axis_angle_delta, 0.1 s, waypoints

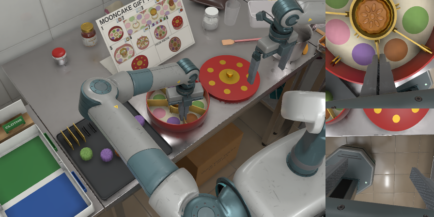R 440 -283 248, 0 0 -100, 0 -100 0, 128. L 545 -12 41, 0 0 -100, -28 -96 0, 1. Camera -117 444 1159, 53 -29 -80, -49 -87 0

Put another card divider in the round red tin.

right position: 0.0 0.0 0.0
left position: 0.0 0.0 -0.7; rotation: 0.48 0.88 -0.01 0.4; gripper: 0.0
